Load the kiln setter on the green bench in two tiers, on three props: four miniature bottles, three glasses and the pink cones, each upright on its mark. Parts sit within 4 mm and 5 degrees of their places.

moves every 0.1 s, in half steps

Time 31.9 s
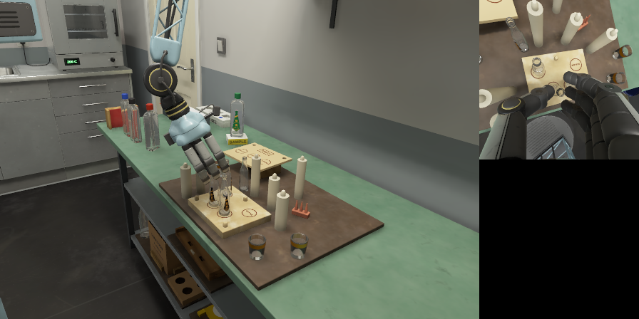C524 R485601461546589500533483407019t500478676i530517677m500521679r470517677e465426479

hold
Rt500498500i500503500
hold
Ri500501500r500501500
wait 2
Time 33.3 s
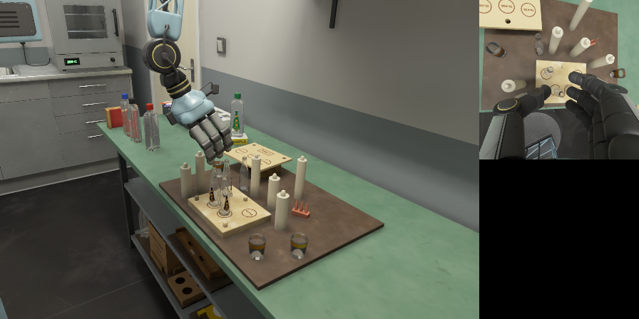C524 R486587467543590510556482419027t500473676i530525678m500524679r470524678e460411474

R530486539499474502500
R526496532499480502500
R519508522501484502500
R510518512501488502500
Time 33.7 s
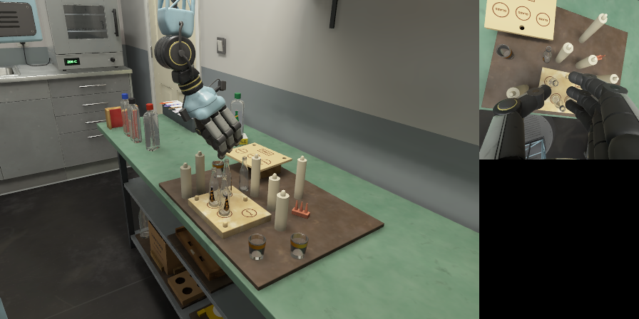C524 R491587473540590515567483428027t500473676i530525678m500524679r470524678e460409471

hold
R501504502500498500500
R498500501
hold
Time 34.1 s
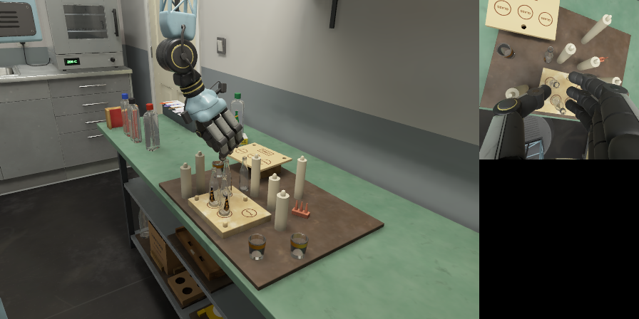C524 R491588473540590516568483429027t500473676i530525678m500524679r470524678e462410471

R502504499
R502516501e505518511
R504530505
R507546508
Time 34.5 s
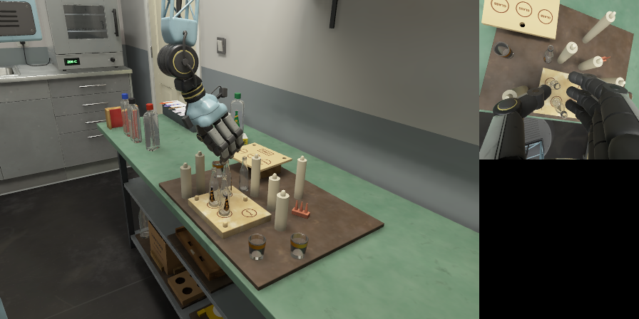C524 R492593474540590516568483429027t500473676i530525678m500524679r470524678e463414473

R507552508
R506544507
R504528505
R501514502
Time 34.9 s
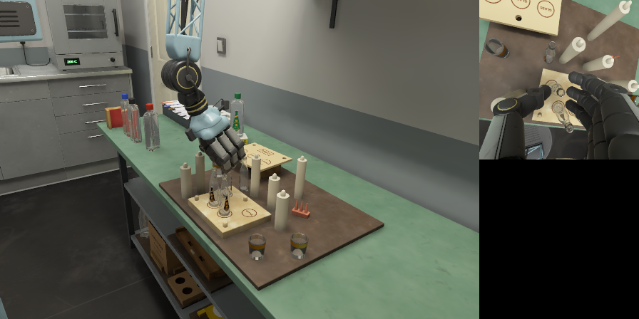C524 R493601475539590516568483429027t500473676i530525678m500524679r470524678e466423475

hold
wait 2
Rt500503500i500497500m500495499r500497500
Rt500506500i500494500m500494499r500493500
Rt500510500i500491500r500490500
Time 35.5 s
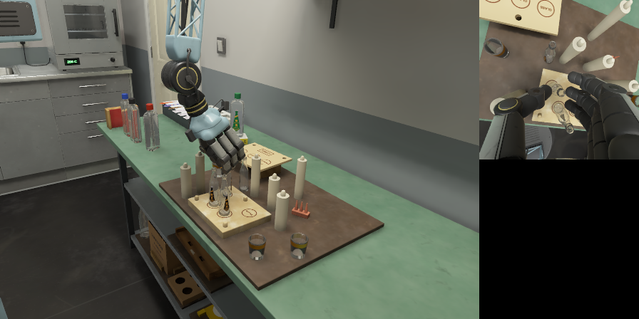C524 R493601475540590516568483429022t500476676i530522678m500521678r470522678e466423475

Rt500504500i500496500m500495500r500495500
Rt500505500i500496500m500496500r500495500
Rt500504500i500496500m500496500
Rt500502500i500499500m500500499r500499500
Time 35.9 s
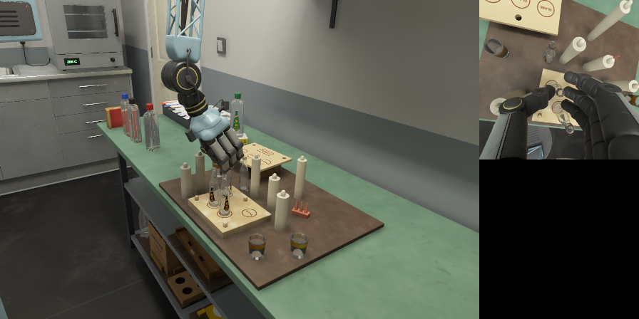C524 R493601475540590516568483429012t500481676i530516678m500517678r470515678e466423475

Rt500504498i500499499m500498499r500499499
Rt500504498r500499499
Rt500505498i500498499m500495499r500497499
hold
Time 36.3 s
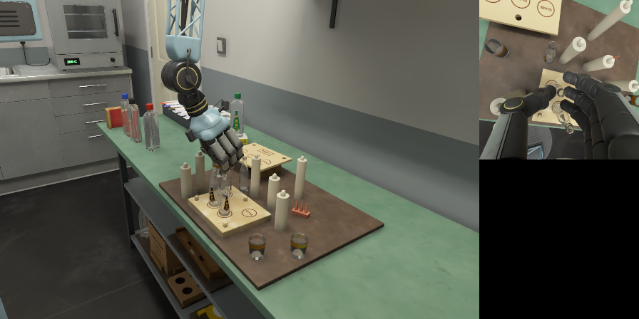C524 R493601475540590516568483429011t500483675i530515677m500518678r470513677e467423475

hold
R499492502500498500500i500499500
R497486505
hold
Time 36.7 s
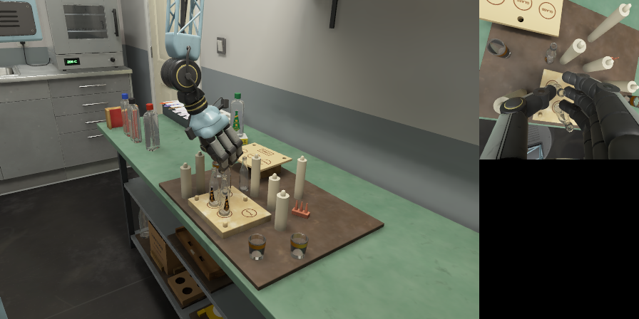C524 R492600476539590516569483430011t500483675i530514677m500518678r470511677e466422475

hold
R500498500
hold
hold
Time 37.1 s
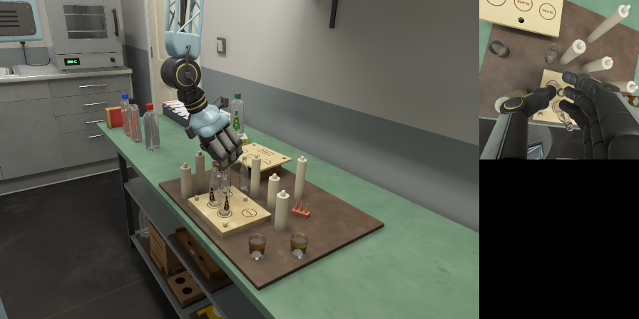C524 R492599476539590516569483430011t500483675i530514677m500518678r470511677e466421475

R500500500
R500504500
R500512500
R500514500
